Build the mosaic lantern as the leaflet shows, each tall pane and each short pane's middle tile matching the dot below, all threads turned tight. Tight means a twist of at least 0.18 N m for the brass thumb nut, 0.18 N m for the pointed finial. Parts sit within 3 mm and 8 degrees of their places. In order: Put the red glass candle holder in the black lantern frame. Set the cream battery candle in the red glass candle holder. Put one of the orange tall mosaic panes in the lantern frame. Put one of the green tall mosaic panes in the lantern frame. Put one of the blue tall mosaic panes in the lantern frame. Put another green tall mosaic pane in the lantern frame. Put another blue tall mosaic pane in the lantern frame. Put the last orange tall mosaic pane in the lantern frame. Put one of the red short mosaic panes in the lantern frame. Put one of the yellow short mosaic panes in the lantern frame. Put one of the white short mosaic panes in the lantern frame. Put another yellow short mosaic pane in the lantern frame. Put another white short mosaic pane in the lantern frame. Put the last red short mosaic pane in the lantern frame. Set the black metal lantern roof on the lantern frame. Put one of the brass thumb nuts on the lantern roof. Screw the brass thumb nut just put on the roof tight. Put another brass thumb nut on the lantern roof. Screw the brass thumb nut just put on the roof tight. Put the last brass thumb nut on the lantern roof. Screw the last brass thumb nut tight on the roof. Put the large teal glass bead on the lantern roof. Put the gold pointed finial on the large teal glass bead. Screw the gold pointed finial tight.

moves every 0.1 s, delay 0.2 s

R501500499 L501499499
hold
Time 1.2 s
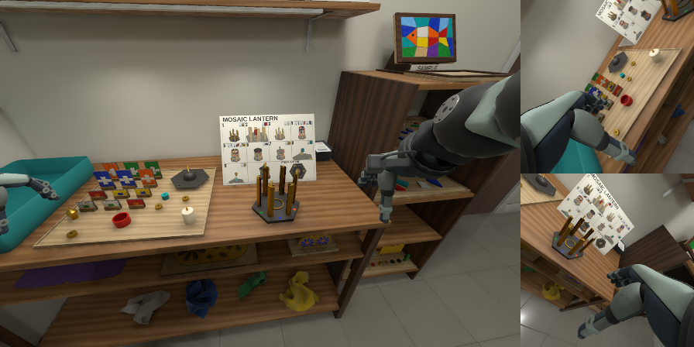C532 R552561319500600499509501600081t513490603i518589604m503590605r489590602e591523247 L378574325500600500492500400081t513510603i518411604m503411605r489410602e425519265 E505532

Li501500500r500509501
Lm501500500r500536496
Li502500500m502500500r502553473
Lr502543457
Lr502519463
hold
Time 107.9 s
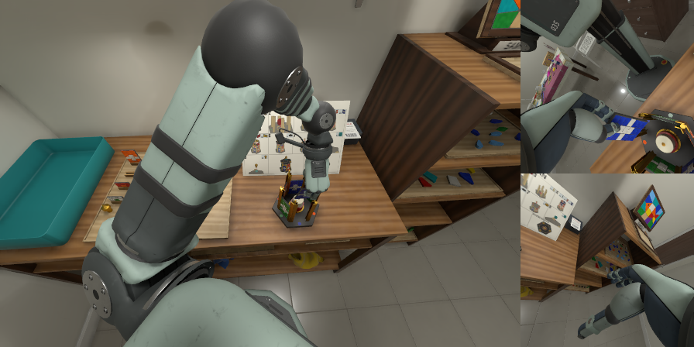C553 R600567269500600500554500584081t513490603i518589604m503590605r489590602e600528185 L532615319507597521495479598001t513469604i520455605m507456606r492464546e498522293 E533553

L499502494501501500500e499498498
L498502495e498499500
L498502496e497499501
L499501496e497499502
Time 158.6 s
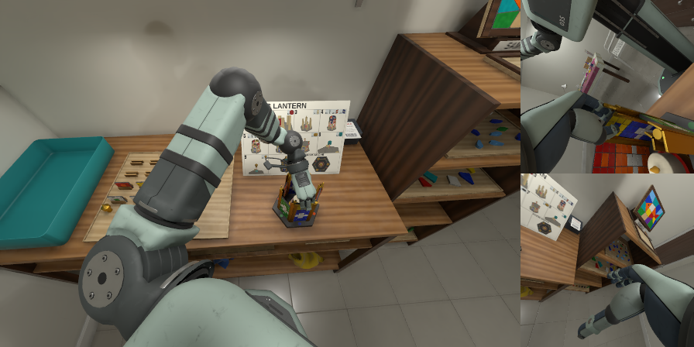C553 R600567269500600500554500584081t513490603i518589604m503590605r489590602e600528186 L534639321525596487481518596005t511470603i519454606m506452606r492464547e488548323 E533553

L498479499t501506501i500493500m499494500r500501505
L495466502500498500500t501501501m500499500r500501505
L490460507500495500500m500501500r500501504
L476473521500487501500r500501503
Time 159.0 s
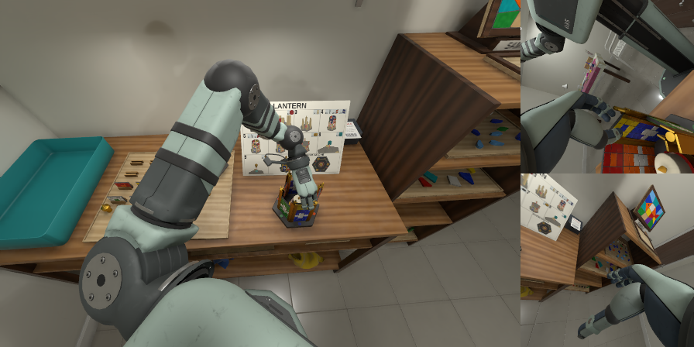C553 R600567269500600500554500584081t513490603i518589604m503590605r489590602e600528185 L533630321525596487479518596021t512478604i520445605m505444605r492465552e485542321 E533553

L462490534500479502500
L456498541500476502500r500500501
L455500541500475502500
L454500536500474503500
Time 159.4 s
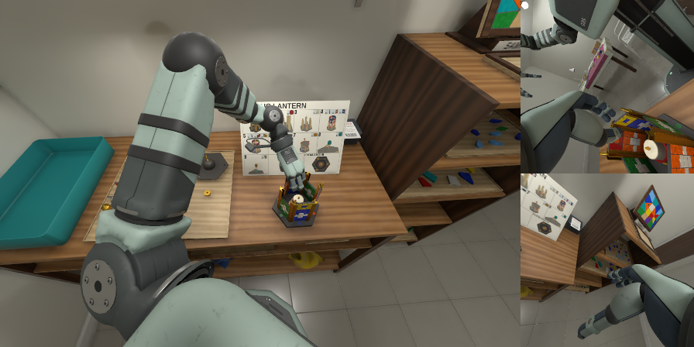C553 R600567269500600500554500584081t513490603i518589604m503590605r489590602e600528186 L519623335525597495453517587019t513476605i520445605m505444605r492466555e471536323 E533553

L452500530500473503500
L450500522500472503500
L449500515500471503500
L449499510499470503500
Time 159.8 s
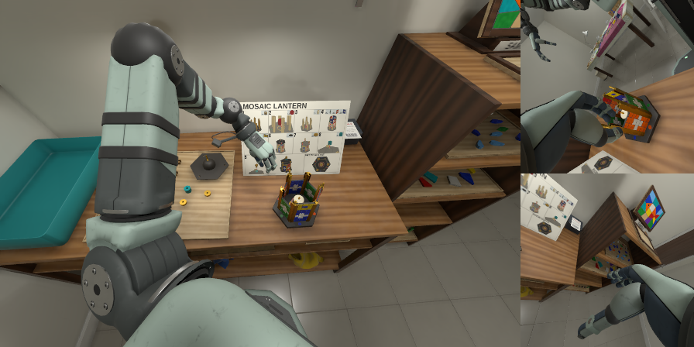C553 R600567269500600500554500584081t513490603i518589604m503590605r489590602e601528185 L498623349521598504421515560019t513476605i520445605m505444605r492466555e455533322 E533553

L448499507499470503500
L449500506499471503500
L449500506498471503500
L449500506497470503500
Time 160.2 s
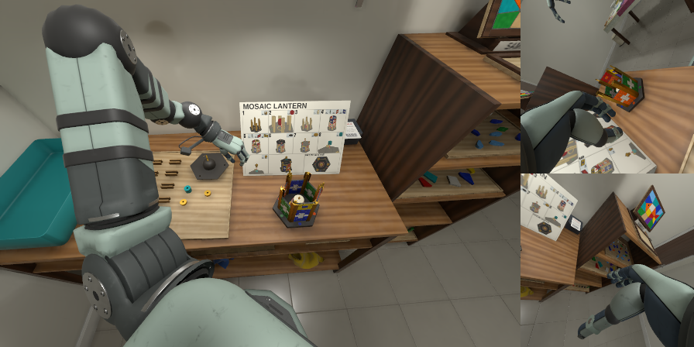C553 R600567269500600500554500584081t513490603i518589604m503590605r489590602e601528186 L475623354514598511402512518019t513476605i520445605m505444605r492466555e442527316 E533553

L449500506498471502500
L449501505498471502500e487497492
L449503504497471502500e495500498
L450507501497471501500e496504502
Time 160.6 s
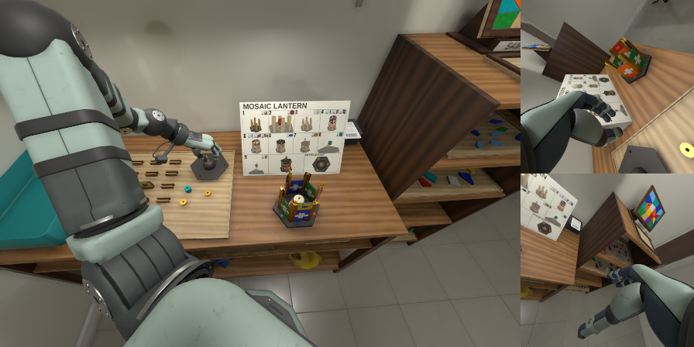C553 R600567269500600500554500584081t513490603i518589604m503590605r489590602e601528186 L451624357506599512404509472019t513476605i520445605m505444605r492466555e433525310 E533553

L452511497498472501500e495507505
L454515493498474501500e493510506
L457518490498476501500
L460520488498477500500
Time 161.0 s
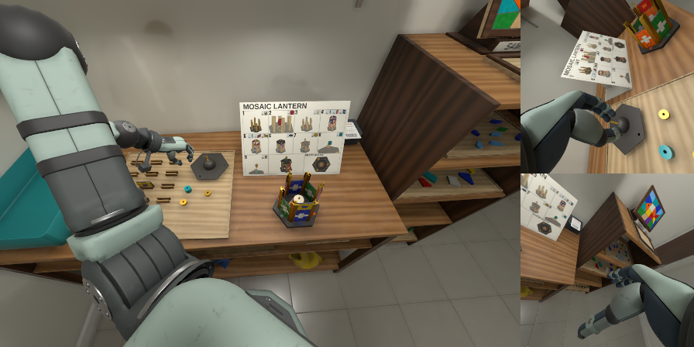C553 R600567269500600500554500584081t513490603i518589604m503590605r489590602e601528186 L430628356500600509425506434019t513476605i520445605m505444605r492466555e431528312 E533553

L462521487498478500500
L462522486498479500500
L461522486498479500500e486520507
L461522486498478500500e487521507
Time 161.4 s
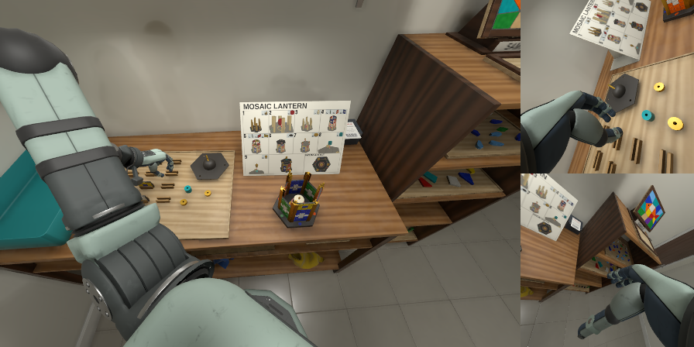C553 R600567269500600500554500584081t513490603i518589604m503590605r489590602e601528186 L412638351498600505452503412019t513476605i520445605m505444605r492466555e422534312 E533553

L462522487498478499500e483520501
L461523486499478499500
L463522486499479500500
L470521488499483500500
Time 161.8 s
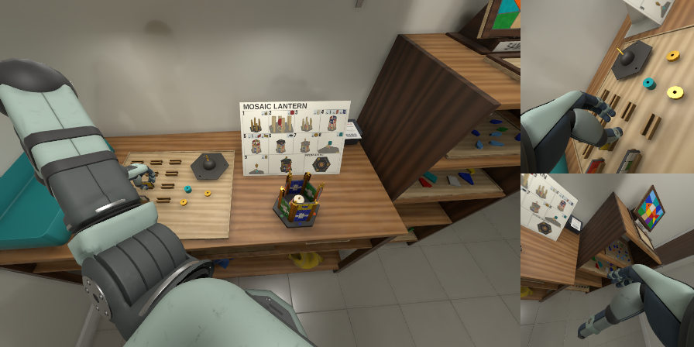C553 R600567269500600500554500584081t513490603i518589604m503590605r489590602e601528186 L394648345499600501484501401019t513476605i520445605m505444605r492466555e415543313 E533553

L479520492499488499500
L489519495500494500500
L497516498500498501500
L500509499
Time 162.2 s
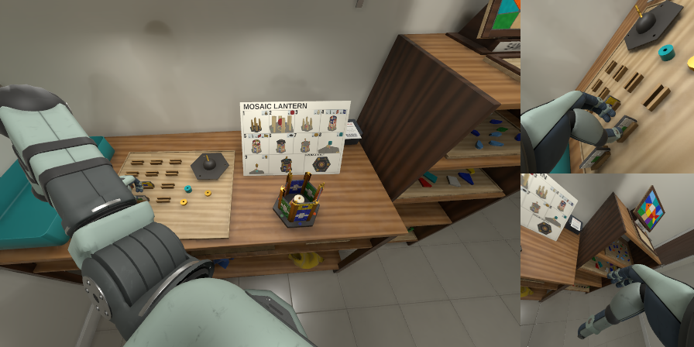C553 R600567269500600500554500584081t513490603i518589604m503590605r489590602e601528186 L385658342500600500503500400019t513476605i520445605m505444605r492466555e409551311 E533553

L501502498500500500500
hold
L500499499
hold
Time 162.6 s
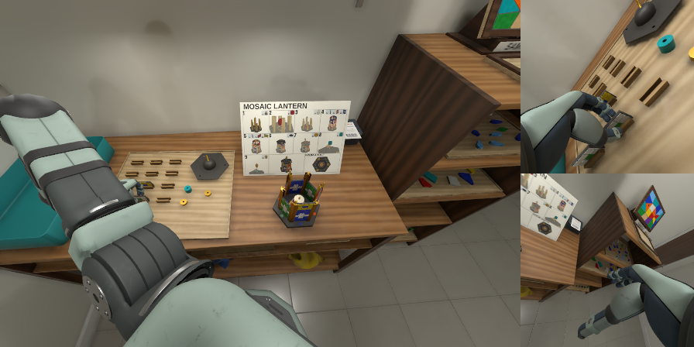C553 R600567269500600500554500584081t513490603i518589604m503590605r489590602e601528186 L384661341500600500504500400019t513476605i520445605m505444605r492466555e408553311 E533553

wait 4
L502498498
hold
hold
hold
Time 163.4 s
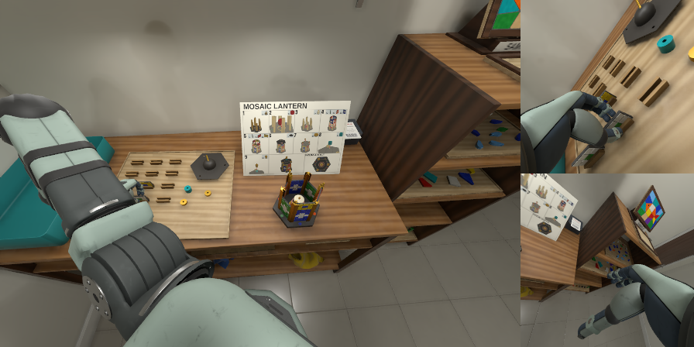C553 R600567269500600500554500584081t513490603i518589604m503590605r489590602e601528186 L385660341500600500504500400019t513476605i520445605m505444605r492466555e408553311 E533553

L499502499t500497500i500503500m500503500
L498503500501500500500t500495500i500505500m500505500
L499502500t500495500m500505500
Lt500495500i500505500m500505500
Lt500495500i500505500m500505500
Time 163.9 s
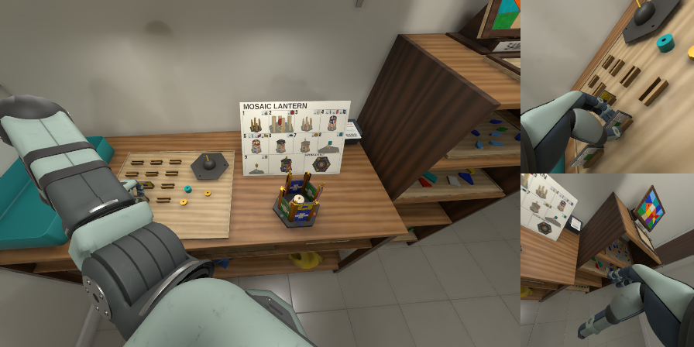C553 R600567269500600500554500584081t513490603i518589604m503590605r489590602e601528186 L384661342500600500504500400012t513473605i520448605m505448605r492466555e407554311 E533553

Lt500495500i500505500m500505500
Lt500495500i500505500m500505500
Lt500495498i500502499m500502499
Lt501487495i499506497m500505496r500500498
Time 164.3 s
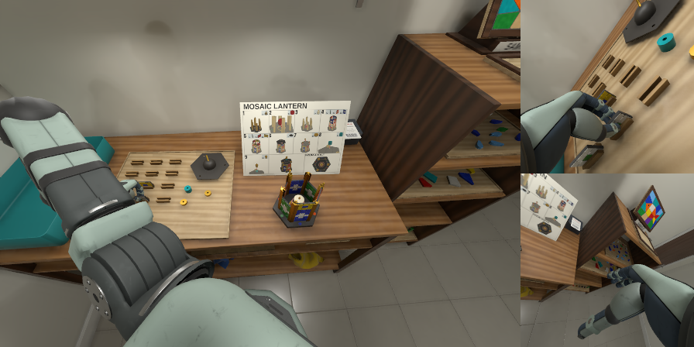C553 R600567269500600500554500584081t513490603i518589604m503590605r489590602e601528186 L384662342500600501504501400004t513469605i520453606m505453606r492466555e407554311 E533553

Lt502480490i498509495m499509494
Lt502480491i498510496r500500497
L500497499t502480491i497511496m499510495
L502488499500501500500r500500498
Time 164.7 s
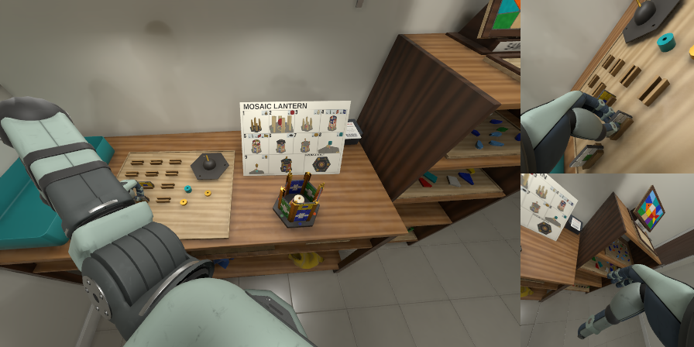C553 R600567269500600500554500584081t513490603i518589604m503590605r489590602e601528186 L384662342500600501504501400001t513467604i520454605m505453605r492466553e407554311 E533553

L506478500r500500498
L522472503499504500500r500500498
L538470507499507500500
L547468509498508500500r500500498e533464503
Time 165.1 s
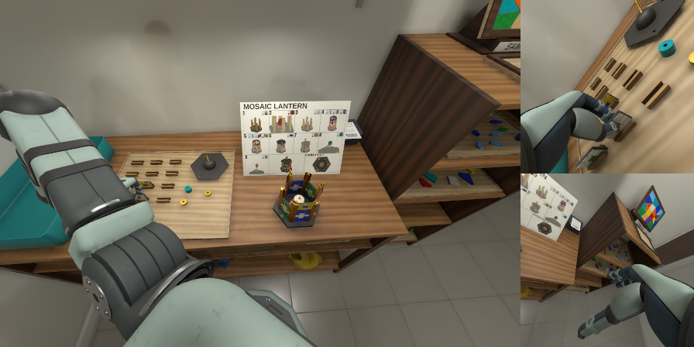C553 R600567269500600500554500584081t513490603i518589604m503590605r489590602e601528186 L387655342500600500502500400001t513467604i519454606m505454605r492466551e413547313 E533553

L551466510498509500500
L551465510498509500500
L551466510498509500500r500499499
L551467509498509500500
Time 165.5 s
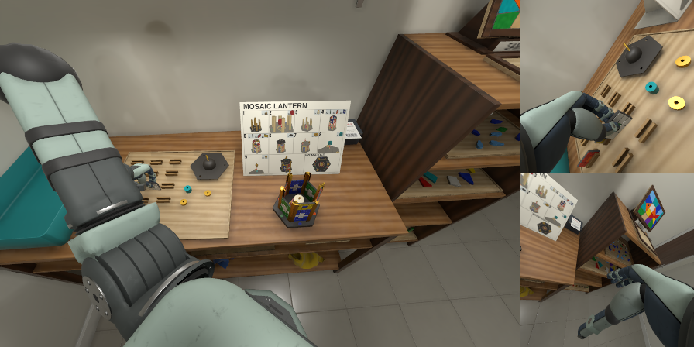C553 R600567269500600500554500584081t513490603i518589604m503590605r489590602e601527186 L408641347499600498489497401001t513467604i519454606m505454605r492466549e429531313 E533553

L553467509498510500500
L555471508498510500500
L557475507498510500500r499499499
L558481506498510500500
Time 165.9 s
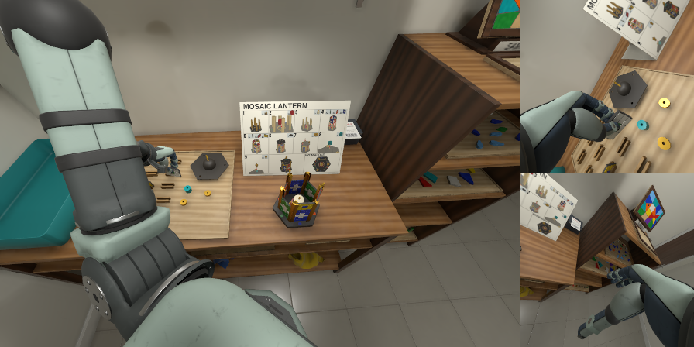C553 R600567269500600500554500584081t513490603i518589604m503590605r489590602e601527186 L431627351498600495474494403001t513467604i519454606m505454605r492465548e451519309 E533553

L560487503498511500500
L560492501498511501500
L561495500498511501500
L561498500498511501500
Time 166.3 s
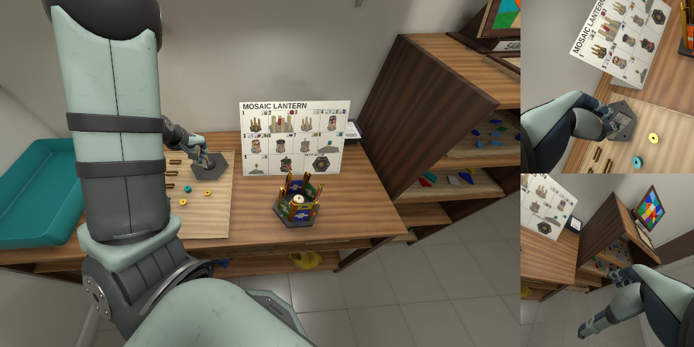C553 R600567269500600500554500584081t513490603i518589604m503590605r489590602e601527186 L458620354496600492459491409001t513467604i519454606m505454605r491464547e471515303 E533553

L562499500498511501500
L562499499498511500500
L562499498498512500500
L561499497498512501500e518504491
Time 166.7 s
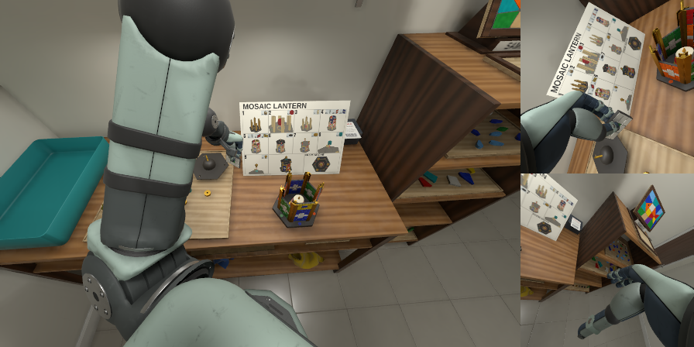C553 R600567269500600500554500584081t513490603i518589604m503590605r489590602e600527186 L485619354492599489445486418001t513467604i519454606m505454605r491464547e487517297 E533553

L561499494498511501500e507500494
L560498490499511501500e503500496
L559499485499511501500e504502498
L557499481499510501500e505503500
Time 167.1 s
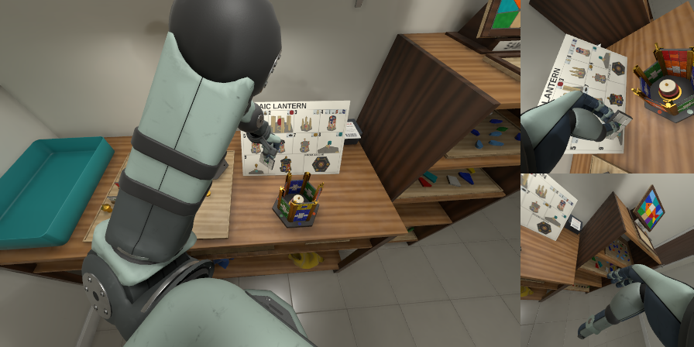C553 R600567269500600500554500584081t513490603i518589604m503590605r489590602e600528186 L513620352488598487431482429001t513467604i519454606m505454605r491464547e492519294 E533553

L555500478499510501500e506505502
L545503481499509501500e507508505
L532508486499506501500e507510508
L515513493500503500500e504510512
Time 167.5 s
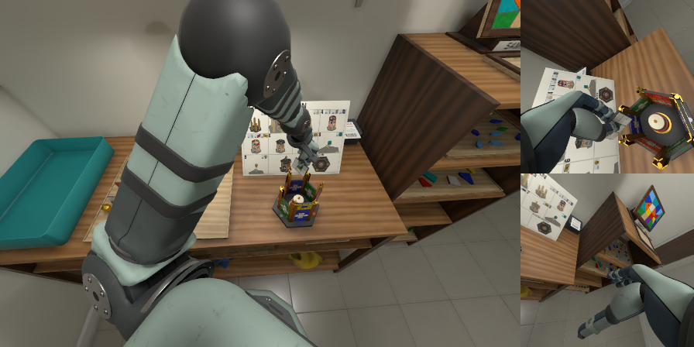C553 R600567269500600500554500584081t513490603i518589604m503590605r489590602e600528186 L538620343483598488421479442001t513467604i519454606m505454605r491464547e495520294 E533553

L503516498
L498511500
hold
hold
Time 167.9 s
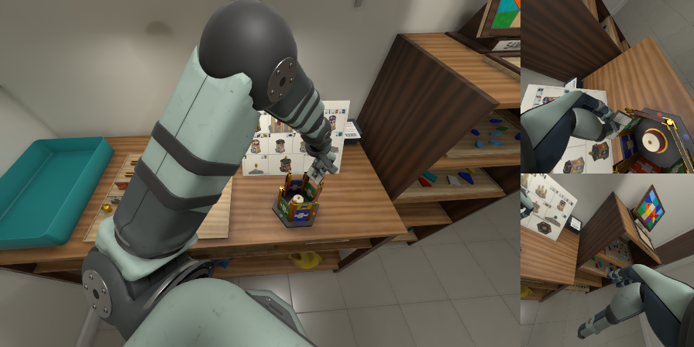C553 R600567269500600500554500584081t513490603i518589604m503590605r489590602e600527186 L544626341482598488419478445001t513467604i519454606m505454605r491464547e496524298 E533553

hold
hold
hold
hold
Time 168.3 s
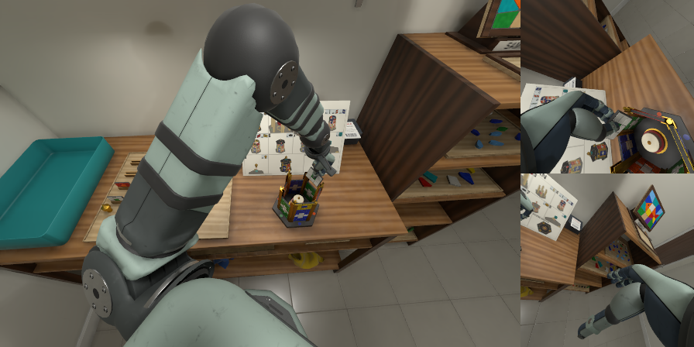C553 R600567269500600500554500584081t513490603i518589604m503590605r489590602e600528186 L544626341482598488419479445001t513467604i519454606m505454605r491464547e496524298 E533553

hold
L498500500
hold
hold
L498499500
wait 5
L503501504497501499500
L506503507495501498500
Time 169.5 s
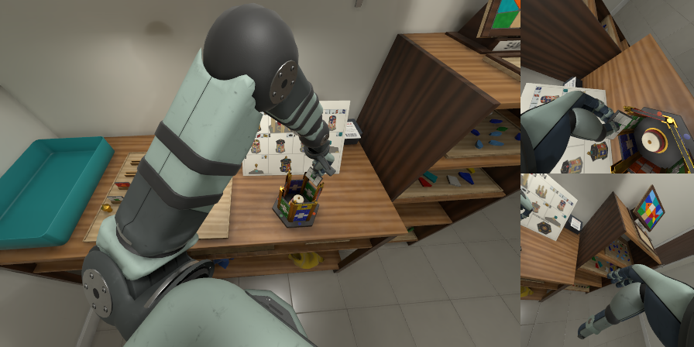C553 R600567269500600500554500584081t513490603i518589604m503590605r489590602e600528186 L544626341482598488419479445001t513467604i519454606m505454605r491464547e496524298 E533553

L504504506t502481492i499512495m499509496
L503503504
L502502502
L502501500t503481492i497509496m499510495
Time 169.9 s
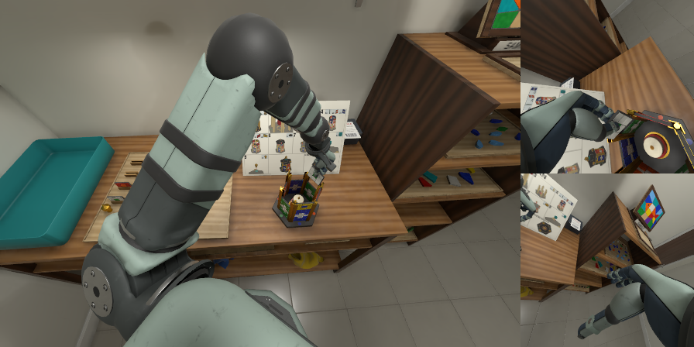C553 R600567269500600500554500584081t513490603i518589604m503590605r489590602e600528185 L547628343484597484418477447001t513467604i521454605m505453605r491464547e496527302 E533553

L502501501
L501501502500500499500
L498501500502500497500
L495502498504500493500i497510495
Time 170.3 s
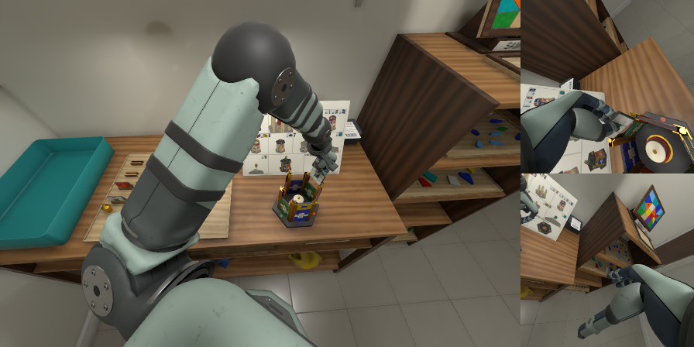C553 R600567269500600500554500584081t513490603i518589604m503590605r489590602e600528186 L548629344484597484418478447001t513467604i521454605m505454605r491464547e497528303 E533553

L494502496506500490500
L494502496507500489500
L494503496507500490500
L495504497506500491500
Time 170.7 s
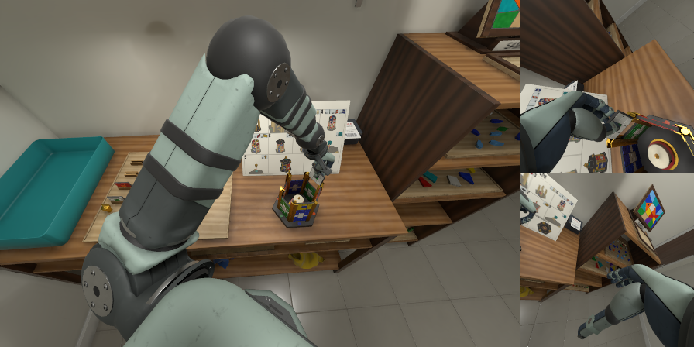C553 R600567269500600500554500584081t513490603i518589604m503590605r489590602e600528186 L547630343495599491417491445001t513467604i521454605m504454605r491464547e494526303 E533553

L497502498504500495500
hold
hold
hold
